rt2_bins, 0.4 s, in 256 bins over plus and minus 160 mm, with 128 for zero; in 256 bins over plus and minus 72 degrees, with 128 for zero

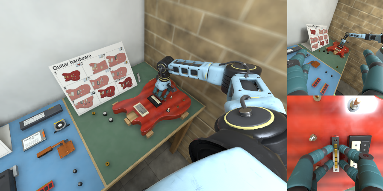R 463 -452 63, 0 0 -100, 1 100 0, 9, tips 19 -11 131, 19 14 132, -19 15 131, -19 -10 131. L 352 362 359, 36 -92 -14, -85 -38 37, 112, tips 19 66 131, 19 -66 131, -19 -66 131, -19 66 131. Base. Head -38 49. Camera 114 -48 664, 52 -40 -75, -61 -79 0

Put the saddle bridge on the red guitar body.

0 128 128 128 128 128 128 219 128 117 131 128 142 132 128 141 131 128 115 132 128 128 128 128 128 128 0 128 128 128 128 128 128 128 128 128 128 128 128 128 128 128 128 128
